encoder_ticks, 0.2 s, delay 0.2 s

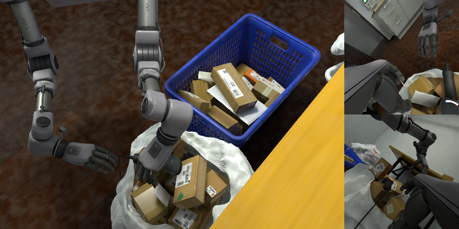R joints 13 -3 89 66 -69 -74, 543 -38 437, 30 54 -79, 30 73 61, 85, tips 15 -3 124, 25 97 125, 5 97 125, -15 97 122, -38 96 106. L joints 46 -9 72 18 -96 -58, 652 127 555, 9 13 -99, -41 91 8, 47, tips 15 -16 124, 23 -78 126, 5 -78 125, -14 -78 122, -35 -78 109. Torso joints 54. Base. Camera 1110 76 1551, -54 12 -84, 21 98 0
2197,2014,3061,2795,1261,1211,85,15,-3,124,25,97,125,5,97,125,-15,97,122,-38,96,106,2569,1940,2873,2249,960,1387,47,15,-16,124,23,-78,126,5,-78,125,-14,-78,122,-35,-78,109,54,0,0,2048

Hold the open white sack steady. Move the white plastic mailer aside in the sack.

2198,2014,3055,2797,1263,1205,85,15,-4,124,25,97,125,5,97,125,-15,96,122,-39,96,107,2566,1940,2871,2248,963,1386,48,15,-15,124,23,-78,126,5,-78,125,-14,-78,122,-34,-79,109,50,0,0,2048
